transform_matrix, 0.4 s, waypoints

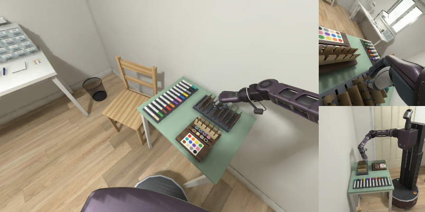R 551 -172 104, 12 11 -99, 2 99 11, 10, tips 13 28 105, 20 51 105, 6 51 106, -8 34 56, -18 33 50. Base. Camera 123 19 573, 59 18 -79, 28 -96 0
matrix: -0.993 0.017 0.116 0.551 0.030 0.993 0.111 -0.172 -0.114 0.113 -0.987 0.104; gripper: 0.010; thumb: 0.013 0.028 0.105; index: 0.020 0.051 0.105; middle: 0.006 0.051 0.106; ring: -0.008 0.034 0.056; little: -0.018 0.033 0.050
base: 0.000 0.000 0.000

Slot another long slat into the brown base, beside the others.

matrix: -0.875 0.454 0.170 0.600 0.466 0.884 0.036 -0.197 -0.134 0.111 -0.985 0.098; thumb: 0.012 0.028 0.104; index: 0.020 0.050 0.105; ring: -0.008 0.033 0.056; little: -0.018 0.032 0.050
